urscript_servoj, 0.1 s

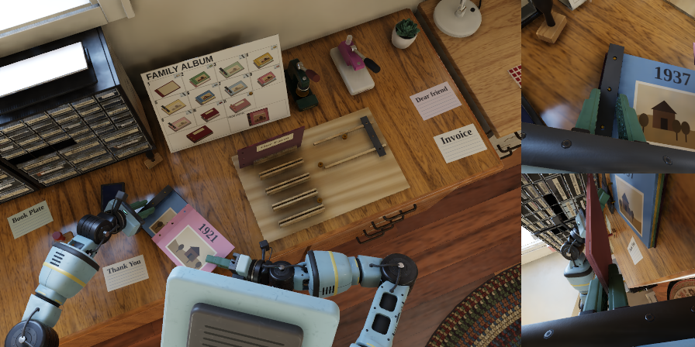R joints 96 44 -85 129 7 -25 -24, 466 22 119, 45 87 -20, -18 -13 -98, 4. L joints 116 45 -92 81 -76 42 -28, 677 193 47, 38 -56 -74, -82 -57 0, 23. Torso joints 299. Base. Camera 247 -77 1435, 32 -6 -95, -20 -98 0
servoj([1.6731, 0.7685, -1.4753, 2.2566, 0.1273, -0.4316, -0.4240]) # right
rq_move(246) # right
servoj([2.0268, 0.7854, -1.6069, 1.4179, -1.3201, 0.7376, -0.4935]) # left
rq_move(201) # left
set_torso([0.299])
set_base([0.000, 0.000, 0.0000])

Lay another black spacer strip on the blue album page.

servoj([1.6712, 0.7687, -1.4737, 2.2568, 0.1247, -0.4309, -0.4237]) # right
rq_move(255) # right
servoj([2.0047, 0.7795, -1.6073, 1.4080, -1.3235, 0.7205, -0.5062]) # left
rq_move(214) # left
set_base([0.000, 0.000, -0.0001])
